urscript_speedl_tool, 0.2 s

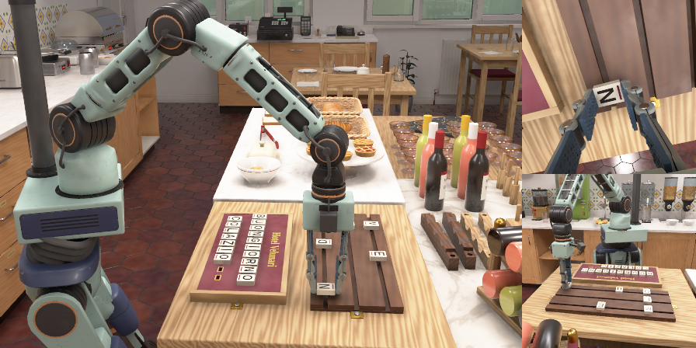R 122 589 1050, 0 100 0, 100 0 -8, 35. Base. Camera 629, 0 33 95, 100 1 0

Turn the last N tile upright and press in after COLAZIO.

speedl(in_tool([0.006, -0.020, -0.085, 0.00, 0.00, 0.28]), a=5)
rq_move(207)
set_base([0.000, 0.000, 0.00])
